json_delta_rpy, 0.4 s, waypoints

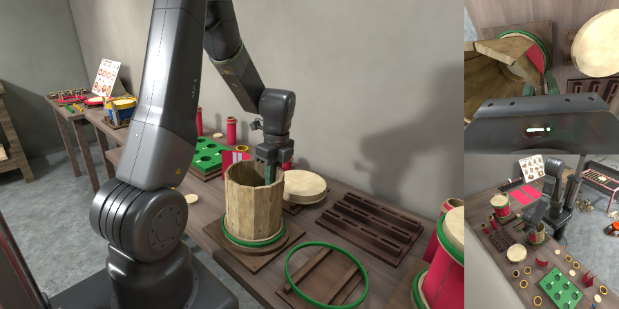R 462 50 988, -3 1 -100, 100 -2 -3, 19. Base. Camera -60 -371 1401, 59 67 -44, 74 -67 -2

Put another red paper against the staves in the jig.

{"arm": {"position": {"x": 1.0, "y": 8.3, "z": 89.6}, "rotation": {"roll": -0.4, "pitch": -1.6, "yaw": 1.0}}, "base": {"forward": -0.1, "left": 0.2, "turn_left": 0.0}}
